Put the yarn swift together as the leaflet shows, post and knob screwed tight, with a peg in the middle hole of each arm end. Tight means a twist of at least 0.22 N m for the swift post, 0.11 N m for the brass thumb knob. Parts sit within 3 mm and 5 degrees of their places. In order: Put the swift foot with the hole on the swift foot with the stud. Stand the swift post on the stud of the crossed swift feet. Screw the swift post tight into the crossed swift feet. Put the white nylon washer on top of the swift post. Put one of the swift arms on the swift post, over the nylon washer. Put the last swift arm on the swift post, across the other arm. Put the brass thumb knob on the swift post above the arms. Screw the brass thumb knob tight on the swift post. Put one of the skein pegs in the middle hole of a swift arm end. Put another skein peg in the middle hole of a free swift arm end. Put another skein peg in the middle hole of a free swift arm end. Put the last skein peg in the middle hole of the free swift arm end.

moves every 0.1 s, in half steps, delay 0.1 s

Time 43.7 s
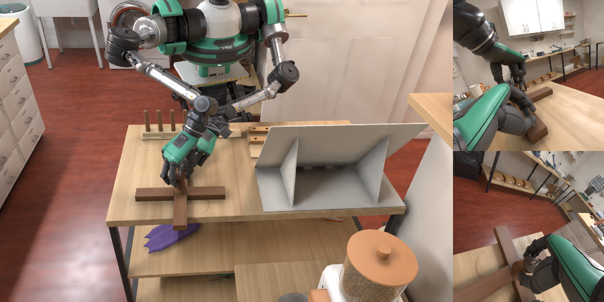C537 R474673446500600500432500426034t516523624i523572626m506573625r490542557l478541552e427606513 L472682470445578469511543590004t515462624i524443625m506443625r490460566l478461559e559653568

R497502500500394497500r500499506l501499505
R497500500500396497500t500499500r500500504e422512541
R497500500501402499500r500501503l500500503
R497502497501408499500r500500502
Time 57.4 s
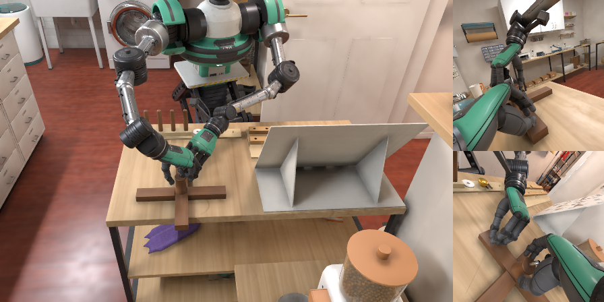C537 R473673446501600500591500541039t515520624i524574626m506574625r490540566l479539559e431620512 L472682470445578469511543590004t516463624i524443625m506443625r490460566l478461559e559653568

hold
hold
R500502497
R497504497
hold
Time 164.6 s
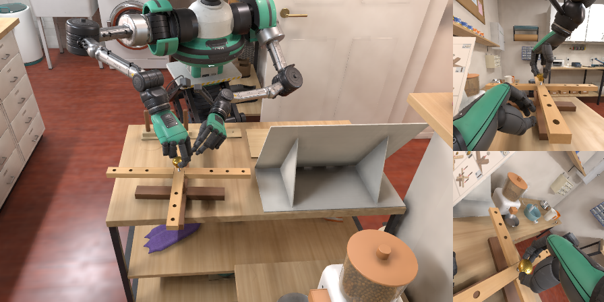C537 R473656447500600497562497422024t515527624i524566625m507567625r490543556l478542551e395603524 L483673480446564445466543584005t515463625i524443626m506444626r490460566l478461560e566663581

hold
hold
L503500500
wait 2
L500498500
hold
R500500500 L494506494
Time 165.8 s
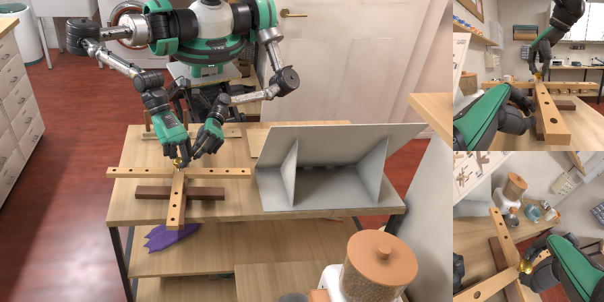C537 R473657447500600497562497422024t515527624i524566625m507567625r490543556l478542551e395603524 L481677477446564445466543584005t515463625i524443626m506444626r490460566l478461560e562664580

R500508500 L481524482497498500500e472502492
R500504503 L488520489e480500495
L497514494500500500500e490502499
L499512499t499501500
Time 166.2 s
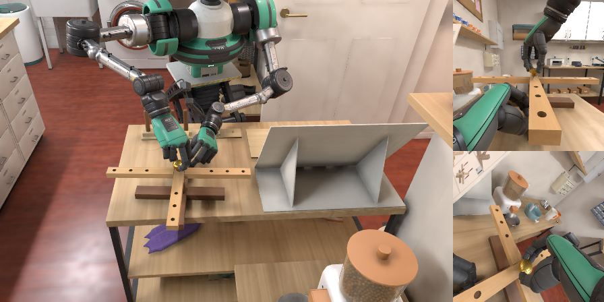C537 R473659447500600497562497422024t515527624i524566625m507567625r490543556l478542551e395603524 L476682472446563444466544583003t517461624i524443626m506444626r490460566l478461560e555665578

hold
R500500500 Lt496504501
Lt496505501
Lt495506501
R500500500503502500500 Lm500499499
R500498500506506500500 Lt494507501
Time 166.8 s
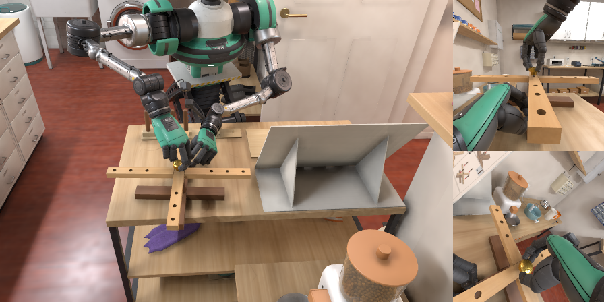C537 R473659447500600497562497422024t515527624i523566625m507568625r490543556l478542551e395603524 L476683472446563444466544583002t517460624i524443626m506443626r490460566l478461560e555665578

R499498499506526500500
R500500500504558501500e510500493 Lt494508502
R500500500500580503500 Lt493509502m500500501e499502501
R500500500499594501500e536494477 Le496498501
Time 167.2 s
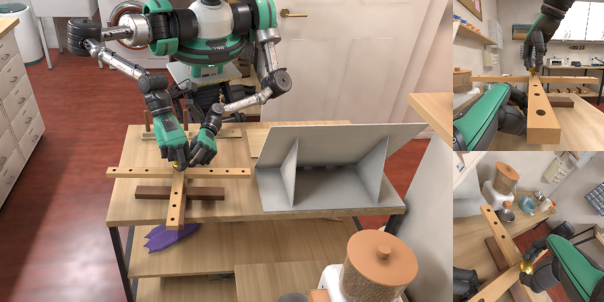C537 R473659447500600501536501407024t514528624i524566625m507568625r490543556l478542551e398602522 L476683472446563444466544583002t517460623i524443626m506443625r490460566l478461560e555666578

R501498499499602501500 Lt493510502m500501500
R501500499500604503500 Lt493509502
R501500499500604503500e586482463 Lt493510502
R501500499500606503500
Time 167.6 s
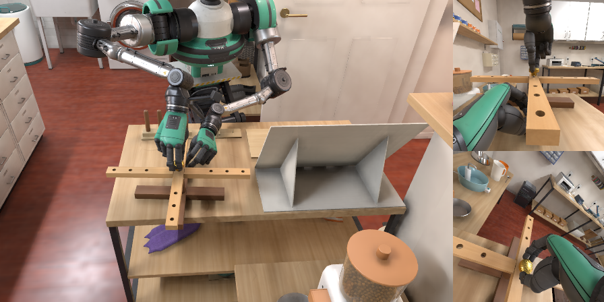C537 R473659447501600500472500404024t515528624i524566625m507568625r490543556l478542551e408601517 L476682472446563444466544583003t516461624i524443626m506443625r490460566l478461560e555665578

R501500499500606503500e601490473 Lt492511502
R501500499500604503500 Lt492512502
R501498499500594503500
R501500501501556501500
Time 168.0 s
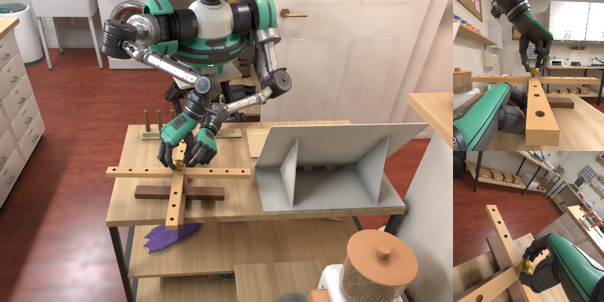C537 R473659446501600500412500452024t515528624i524566625m507568625r490543556l478542551e428599511 L476682472446563444466544583003t516461624i524443626m506443625r490460566l478461560e555665578

R501500501 Lt492513501
hold
R501500501500500500500 Lt492513502
Lt492514502
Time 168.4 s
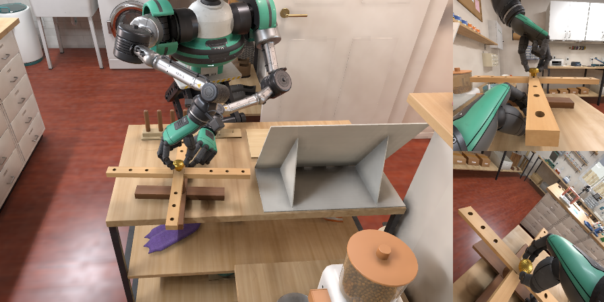C537 R473659446500600500403500475024t515528624i524566625m507568625r490543556l478542551e435601510 L476682472446563444466544583003t516462623i524443626m506443625r490460566l478461560e555665578

hold
Rt501509498i499495499m499494498
R501500501500496500500t500503500i500499500m500498500
R501498501500484500500t500499500i500501500m500501500e490486502 Lt491514502
R500498500503446500500t500499500i500501500m500501500
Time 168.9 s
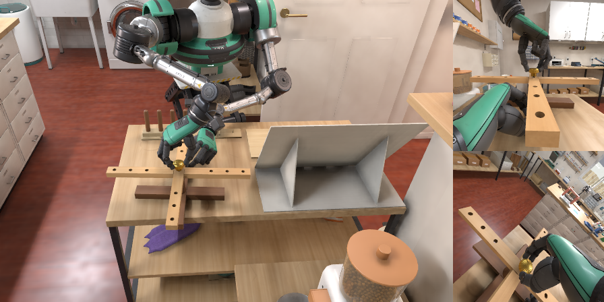C537 R473659446500600499403500474025t515527624i524567626m506569625r490543556l478542551e435601510 L476682472446563444466544583004t515462623i524443626m506443625r490460566l478461560e555665578

R500500500501408499500t500498500i500501500m500502500 Lt491515503
R499500501501394499500t500497500i500502500m500502500
R497500503501392499500t500493500i500506500m500506500r500499502l500499501e397500532
R499500501500392497500m500505500r500499504l501498503
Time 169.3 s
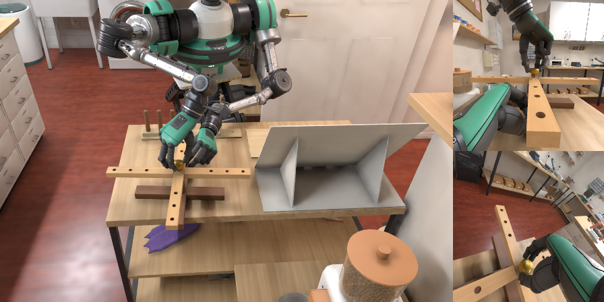C537 R473659446500600500433500426030t515525624i524569626m506571625r490543556l478542551e420599513 L476682472446563444466544583004t515462624i524443626m506443625r490460566l478461560e555665578

R500500500500390497500m500502500l501498506e410516539
R499500501500390497500r500499506l500500504
R497500500500394497500i500501500l500499502 Lt491516501
R496502499500404497500r500499505l500500502
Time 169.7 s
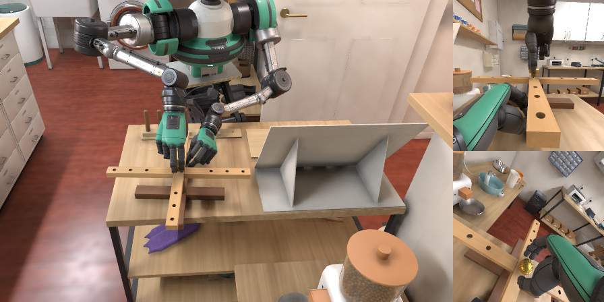C537 R473659447499600501509501400040t515519624i524574626m506575625r490541561l478540556e401602520 L476682472446563444466544583004t515462625i524443626m506443625r490460566l478461560e555665578

R497500497500412497500r500500502e479512510
R497500497500416497500r500500502
R497498497500416497500l501500501 L503512503
R497500497503414497500
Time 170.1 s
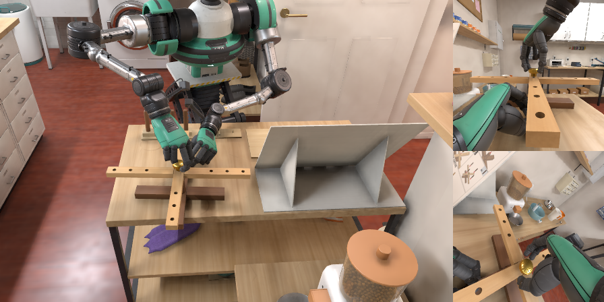C537 R473659447499600500576501435041t515519624i524575626m506575625r490540565l478540558e397606523 L476682472446563444466544583004t515463624i524443626m506443625r490460566l478461560e555665578

R499500496503408497500l500500501e543534469
R499502496501398499500l500499501
R499504499501398499500
R500500497501402499500
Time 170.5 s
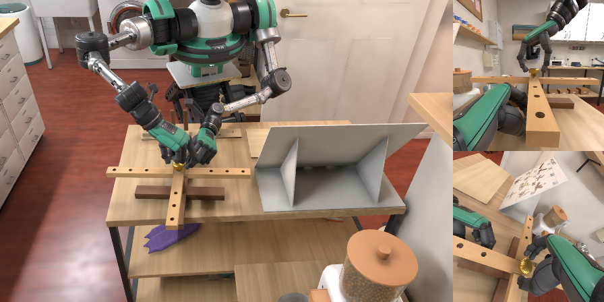C537 R472659447499600500600501491041t515519624i524575626m506575625r490540566l478540559e405611517 L476682472446563444466544583005t515463624i524443626m506443625r490460566l478461560e555665578

R501500499501430499500
R503500500501468499500
R497500500501492501500
R497500500 Lt491515502
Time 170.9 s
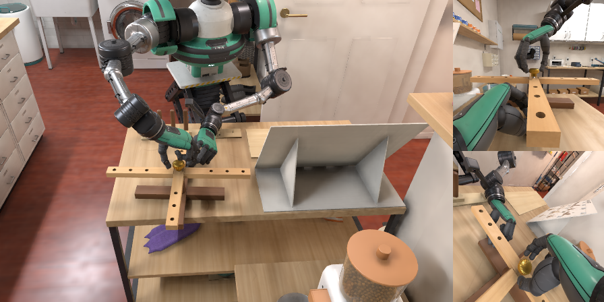C537 R472659447501600500591499541041t515519624i524575626m506575625r490540566l478539559e422613510 L476682472446563444466544583005t515463624i524443626m506443625r490460566l478461560e555665578

Rt500501500i500498500m500499500
R500502500500502500500t500505500i500494500m500495500 Lt492515502
R497502500500504500500m500495500
R497500500500506500500t500505500i500494500m500495500
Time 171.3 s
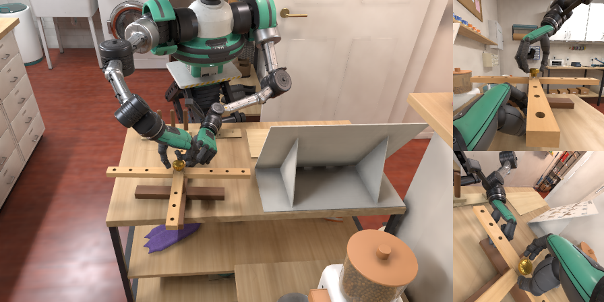C537 R472659447500600500591500540035t515521624i524571626m506572625r490540566l478539559e422613511 L476682472446563444466544583005t515463624i524443626m506443625r490460566l478461560e555665578

R499500499500508500500t500504500i500495500m500495500
R499500499500512500500t500504500m500495500 Lt491514502
R499500499500516500500t500501500m500499500
R499500499500540500500t501511497i499493498m499494497r500500499l500500499
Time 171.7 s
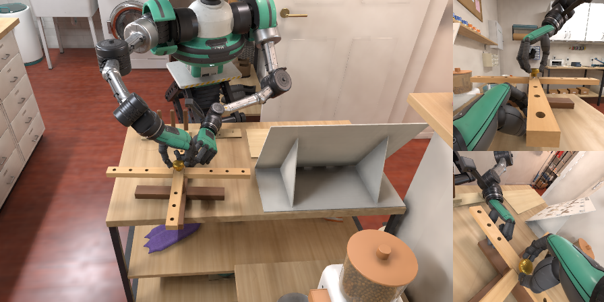C537 R472659447500600500594500534027t515526624i524567626m507568626r490540566l478539559e418613512 L476682472446563444466544583004t515463624i524443626m506443625r490460566l478461560e555665578

R499500499500576503500t502521493i498488496m499489495r500500497l501500497e413492533
R500500500500598503500t502522493i498487496m499488495
R500498500499600499500t502520494i498488496r500500497l501501497
R500498500499596499500r500500497l501501497e440482539
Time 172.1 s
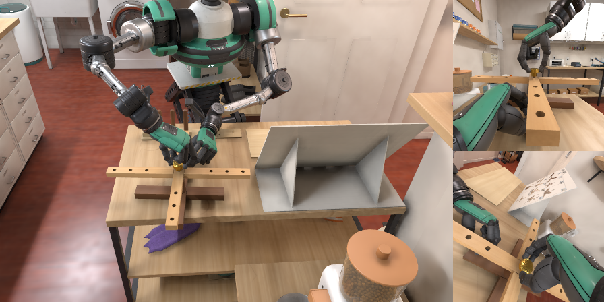C537 R472659447499600501597502477023t515528624i524566625m506568625r490540563l479539557e400612519 L476682472446563444466544583004t515462624i524443626m506443625r490460566l478461560e555665578

R500498500499592499500t502518494m500489496
R500498500499590501500i498490497m500490497r500500497l500500498
R501498499499590501500t501517495l500500498
R501498499499590501500i499490497r500501497
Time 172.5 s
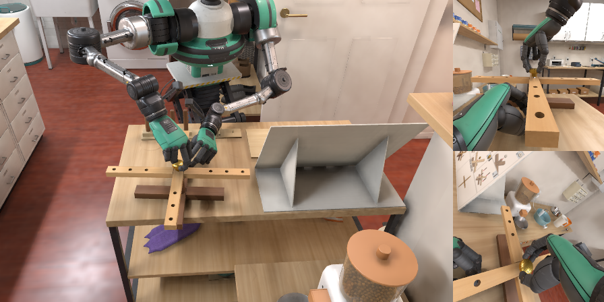C537 R472659447500600501568501426024t515528624i524565625m506568625r490540560l479540554e395609523 L476682472446563444466544583004t515463624i524443626m506443625r490460566l478461560e555665578

R501498499499594501500l500501498e528480482
R501498499499600501500t502516495r500501498
R501498499499606501500t502515496i498491498m500491497
R501498499500608503500r499501499l500501499e584480459
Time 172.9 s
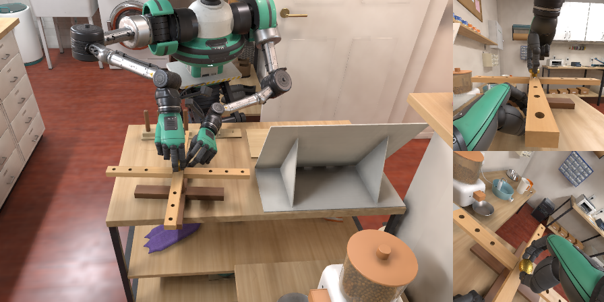C537 R473659447501600500504500400024t515528624i524565625m506568625r490541557l479541552e400605520 L476682472446563444466544583005t515463624i524443626m506443625r490460566l478461560e555665578

R503498497500606503500t502514496 Lt491514501
R503498497500606503500r500501499
R503498500500608503500t501514496i499492497m500492497r500502499e607500470
R503498500501606504500t501513496
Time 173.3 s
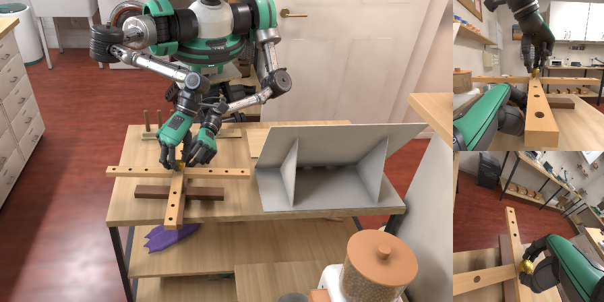C537 R473659446501600500431501428024t515527624i523565626m506568625r490542556l478542551e418603512 L476682472446563444466544583005t515463624i524443626m506443625r490460566l478461560e555665578

R503498500501578504500i499493498
R503498503501536501500t502514496 Lt491513502
Rt503517495i499491497m499490496
Rt503519495i498489497m499489496
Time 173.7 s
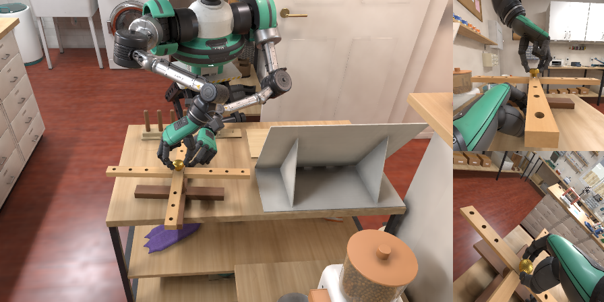C537 R473659446500600500403500475024t515528624i524566625m506568625r490543556l478542551e434605509 L476682472446563444466544583005t515463624i524443626m506443625r490460566l478461560e555665578

Rt502518495
R503498500500498500500t500509498i499495499m500495499 Lt492513502
R503498500500494500500t500499500i501500500m501500500
R503498500500466500500i500501500m501501500 Lt491512502
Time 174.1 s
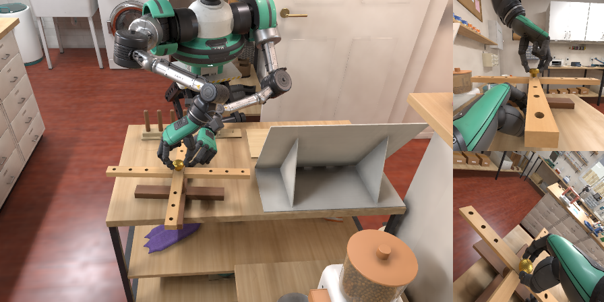C537 R473659446500600500403500475024t515528624i524566625m506568625r490543556l478542551e434605509 L476682472446563444466544583005t515463624i524443626m506443625r490460566l478461560e555665578

R503498500500424500500t500498500i500501500m500502500e430484513 Lt492512502
R500498500501400499500t500498500i500502500m500502500
R499500501501392499500t499496500i500503500m500503500
R499500501501392499500t499494500i500507500m500505499r500500503l500499501e404500533
